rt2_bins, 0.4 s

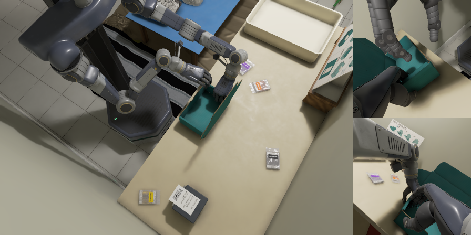R 496 125 113, 30 20 -93, 92 18 34, 50, tips 15 14 124, 21 79 125, 4 79 126, -13 80 122, -27 82 109. L 592 135 22, 5 0 -100, 6 100 0, 5, tips 15 -39 123, 21 -59 125, 4 -59 123, -12 -59 121, -27 -59 109. Base. Camera 795 -418 1194, -26 26 -93, 83 56 -7

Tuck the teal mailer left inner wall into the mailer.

0 128 129 127 129 127 125 121 128 128 128 128 128 128 128 128 128 128 128 128 128 128 128 128 128 128 128 128 128 255 128 128 128 128 128 128 128 128 128 128 128 128 128 128 128 128 128 128
